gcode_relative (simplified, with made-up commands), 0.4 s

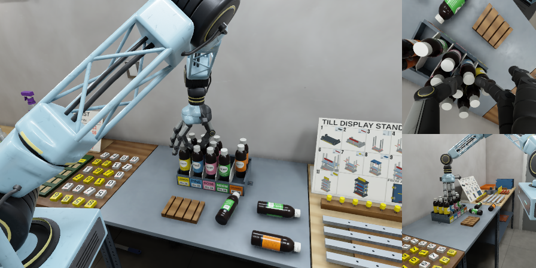R 664 -273 196, -3 6 -100, -36 93 7, 26, tips 0 -26 176, 30 95 176, 0 23 178, -30 95 176. Base. Camera -229 -406 717, 88 11 -47, 9 -99 -6

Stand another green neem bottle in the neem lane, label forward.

G91 G1 X-33.3 Y-62.7 Z36.8 A0.6 B1.4 C-6.5 S34.3
M100 (thumb) 0.0 -1.8 0.0
M100 (index) 0.0 18.8 -11.3
M100 (middle) 0.0 3.7 0.1
M100 (ring) 0.0 17.3 -9.8
